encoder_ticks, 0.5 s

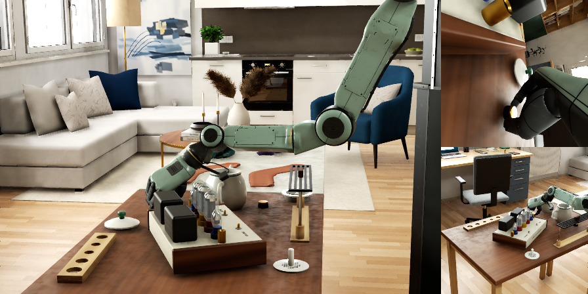R joints 42 19 70 22 -46 -76, 600 -403 20, 12 -49 -86, 97 25 0, 12, tips 20 34 149, 21 78 150, 8 52 87, -13 49 77. Torso joints 694. Base. Camera 1220 1371 548, -41 -89 -18, -91 42 -1
2524,2259,2842,2301,1522,1186,12,20,34,149,21,78,150,8,52,87,-13,49,77,694,0,0,2048

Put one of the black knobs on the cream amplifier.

2527,2253,2903,2295,1466,1195,0,21,44,147,22,68,148,8,52,79,-13,49,71,694,0,0,2048
